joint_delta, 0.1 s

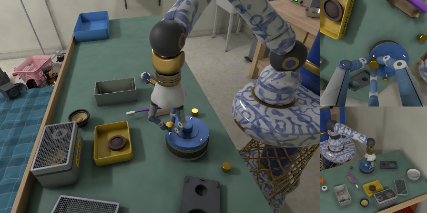R joints 36 41 68 93 -39 73 -132, 529 79 985, 0 2 -100, -99 16 1, 19, tips 0 -17 146, 15 9 146, -16 9 146. Torso joints 497. Base. Camera 684 469 1413, -24 -72 -65, -94 35 -4

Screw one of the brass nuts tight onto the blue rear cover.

R497504496501497496501485t500512494i484490491m515491492 B500500500
